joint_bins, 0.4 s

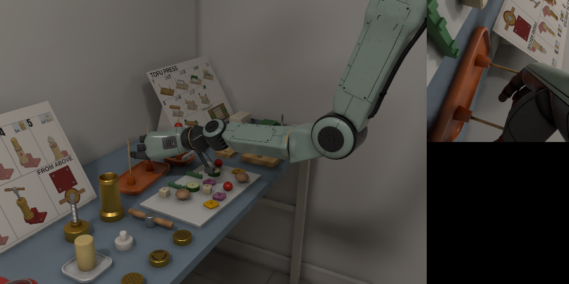R joints 9 10 73 54 -17 -130, 754 -86 81, 76 -52 -39, 58 81 5, 55, tips 20 7 149, 20 109 150, 8 52 90, -13 49 79. Torso joints 720. Camera 38 876 577, 43 -83 -36, -89 -46 0

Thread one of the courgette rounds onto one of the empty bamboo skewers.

125 124 148 45 107 229 92 128 131 128 128 121 128 128 128 128 128 128 128 128
